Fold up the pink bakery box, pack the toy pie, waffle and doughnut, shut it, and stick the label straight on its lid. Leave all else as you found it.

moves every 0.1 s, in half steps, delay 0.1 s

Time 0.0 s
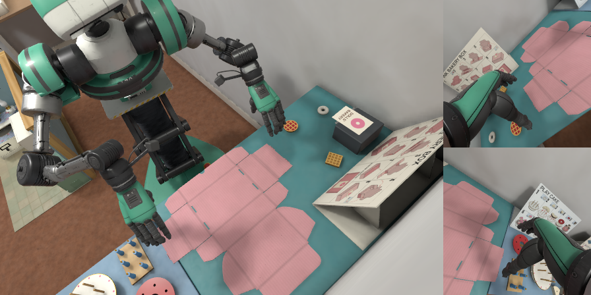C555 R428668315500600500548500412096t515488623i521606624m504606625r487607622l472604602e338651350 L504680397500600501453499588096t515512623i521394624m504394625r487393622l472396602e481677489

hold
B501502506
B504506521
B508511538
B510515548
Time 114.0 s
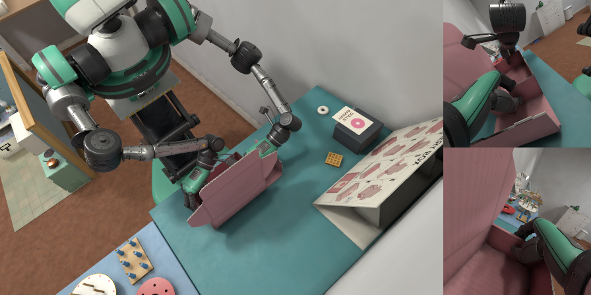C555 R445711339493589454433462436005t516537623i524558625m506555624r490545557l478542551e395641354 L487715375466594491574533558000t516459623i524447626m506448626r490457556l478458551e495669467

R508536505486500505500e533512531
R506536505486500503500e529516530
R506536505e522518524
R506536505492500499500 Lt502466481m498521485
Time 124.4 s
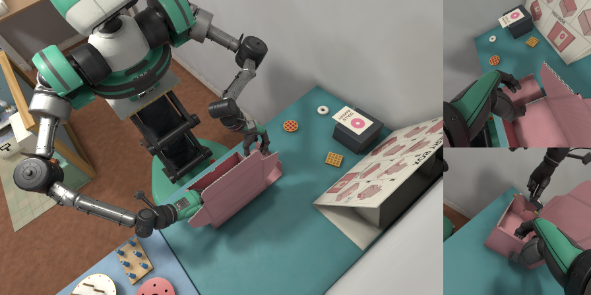C555 R445713341522596520576470558031t515524624i523570625m506570626r490540565l479539560e345647342 L497693376490590458425466443040t515480624i524426625m506426625r490459566l479461560e501659462

Rt500501500 L566502551476504546500e520484615
L564518549478506544500
L560528541479506538500
L538522525486504523500
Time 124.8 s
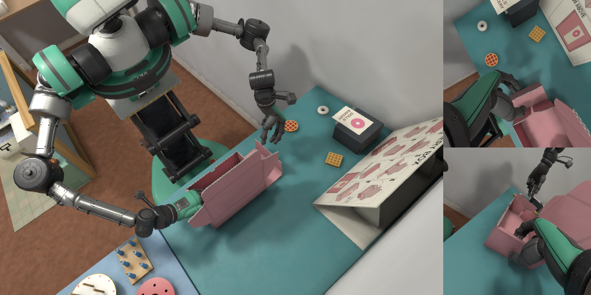C555 R445713342522596519576470558031t515524624i523570625m506570626r490540565l479539560e345647342 L509693387461574444440434455040t515480624i524426625m506426625r490459566l479461560e505657485

Rr499500510 L517510507
hold
hold
Rt501501500
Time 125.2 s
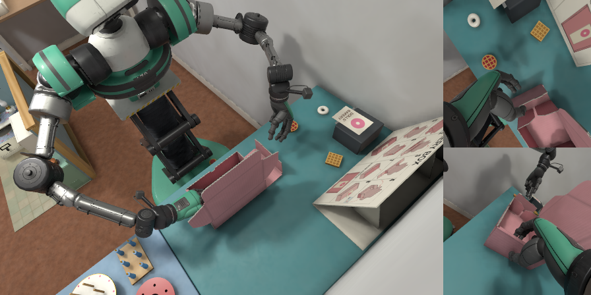C555 R445713342522595520576470558031t515524624i523570625m506570626r490539565l479539560e345647342 L513695391453565440446425460040t515480624i524426625m506426625r490459566l479461560e504656491

hold
Rr500501509 L503504494
L503506492
Rt500501500 L503506494
Rt501500500
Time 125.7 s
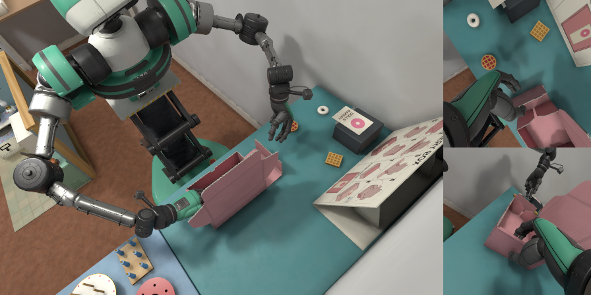C555 R445713341522595519576470558031t515524624i523570625m506570626r490539565l479539560e345647342 L513696390453566441446426460040t515480624i524426625m506426625r490459566l479461560e504656491

Rt501500500
Rt501500500
Rt499500500r500501508 Lt498513500i497497500m498497500
Rt499500500 Lt497519502
Lt496523500
Lt496524497
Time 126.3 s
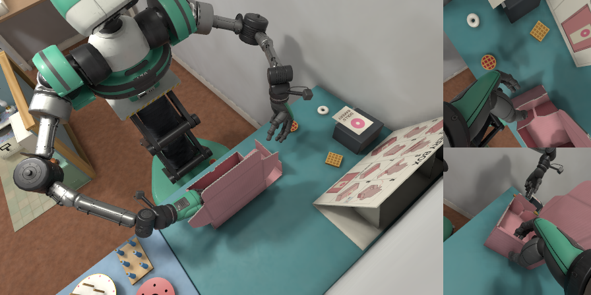C555 R445713341522595520576470558032t515523624i523570625m506570626r490539565l479539560e345647342 L513696390453566440446426460057t513495625i521423625m504423626r490459566l479461560e504656491

Lt497524493i500499500m500499500
Lt497519493
hold
hold
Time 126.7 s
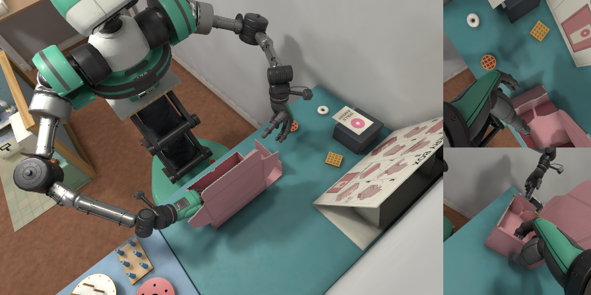C555 R445713341522595520576470558032t515523624i523570625m506570626r490539565l479539560e345647342 L513696390453566440446426460084t509521619i521422625m504422626r490459566l479461560e504656491

Lt500502499
hold
Rr499501508
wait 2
L493534487510504497500
L484568477518508495500
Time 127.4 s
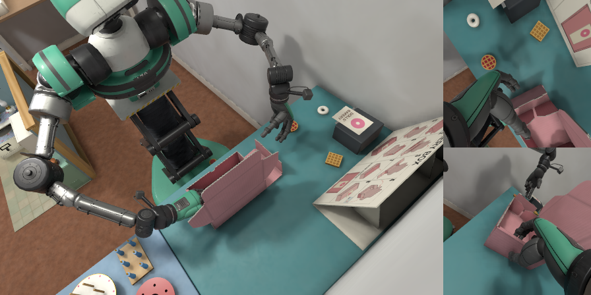C555 R445713342522595520576470558032t515523624i523570625m506570626r490539565l479539560e345647342 L513696390454566441446426460087t508524617i521422625m504422626r490459566l479461560e504656491

L478582474521510492500
L478578474519510492500
L478560476514506495500
L476540478
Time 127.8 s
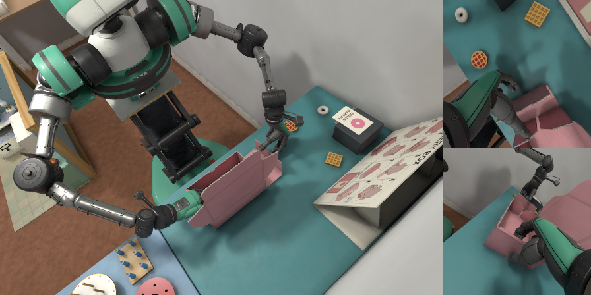C555 R445713342522595520576470558032t515523624i523570625m506570626r490540565l479539560e345647342 L508713386453576455439435454087t508524617i521422625m504422626r490459566l479461560e502662481

L476522478
Rr500500508 L478508478
L485496485496498502500
L493486493492498505500m500498500
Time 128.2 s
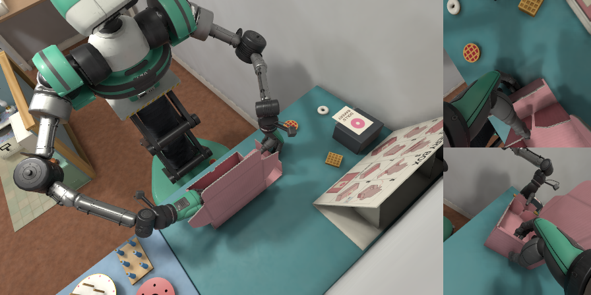C555 R445713342522595520576470558032t515523624i523570625m506570626r490540565l479539560e345647342 L503716382454577455439436454087t508524617i521422625m504423625r490459566l479461560e500665476

L498476496489494507500m500499500
L496470496485492507500i500501500m500501500e506490526
Rr500501508 L493468493485492507500m500501500
L489470489487492507500i500503501
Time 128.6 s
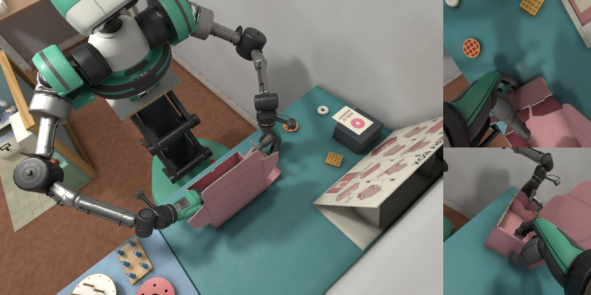C555 R445713341522596520576470558032t515523624i523570625m506570626r490539565l479539560e345647342 L502710381453570446444429457088t508524617i521421625m504421626r490459566l479461560e500664480

L483476485488494505500i500504501m500502500
L478480482490494503500i500505500m500503499
L476484478494494500500i499506499m499504499
L474488476496494498500i499504498
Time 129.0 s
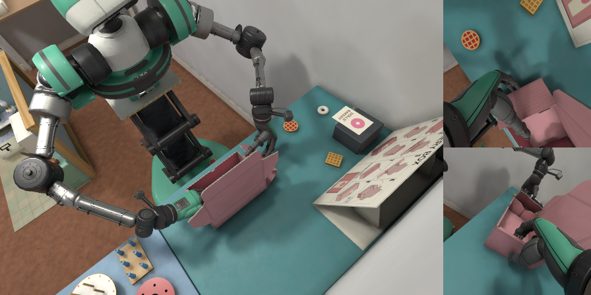C555 R445713342522595520576470558032t515523624i523570625m506570626r490540565l479539560e345647342 L498704378454564438448424460086t508524617i521424626m504423625r490459566l479461560e500664482

Rr500500509 L474494478496494496500i499501498
L474500478496492496500i500497499m500500501
L476502480498494496500i501494500m501498501
L480502482500496496500i501495501m502496502
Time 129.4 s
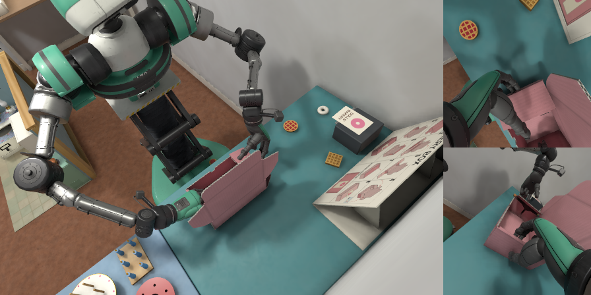C555 R445713342522596520576470558032t515523624i523570625m506570626r490539565l479539560e345647342 L492702374460563434447425460085t508524617i520424624m503423625r490459566l479461560e499666479

L482504481500496496500i501499501m502496501
L485504483500496496500i500501501m502498500
L491504487502498496500m500502499
L495504490504500496500m499507498
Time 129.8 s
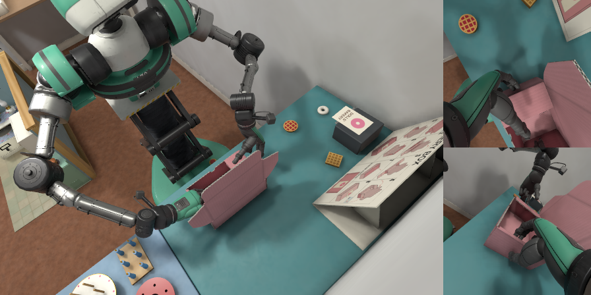C555 R445713342522596520576470558032t515523624i523570625m506570626r490539565l479539560e345647342 L488702372463565433446427459089t508524617i521422625m506418626r490459566l479461560e498668476

Lm497511497
Lm497514496
Lm497515496
Lm498514498
